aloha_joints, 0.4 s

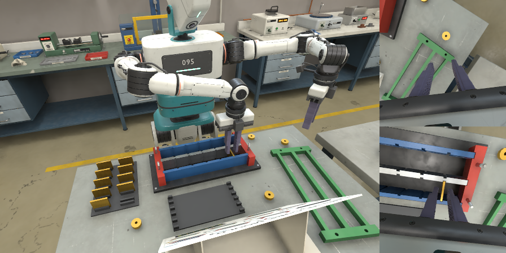R joints 100 -7 -103 83 -79 77 -93, 383 108 897, 0 0 -100, -1 100 0, 23. L joints 110 76 -100 105 97 -98 65, 408 410 981, -1 0 -100, -59 81 0, 46. Torso joints 344. Base. Camera 951 -176 1464, -79 17 -59, 24 97 -4
[1.924, 1.323, -1.754, 1.831, 1.698, -1.708, 1.139, 0.36, 1.741, -0.119, -1.793, 1.453, -1.371, 1.352, -1.620, 0.18, 0.344, 0.000, 0.000, 0.000]

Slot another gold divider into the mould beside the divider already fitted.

[1.925, 1.322, -1.753, 1.830, 1.699, -1.710, 1.140, 0.36, 1.840, 0.040, -1.743, 1.578, -1.295, 1.415, -1.511, 0.18, 0.343, 0.000, 0.000, 0.000]
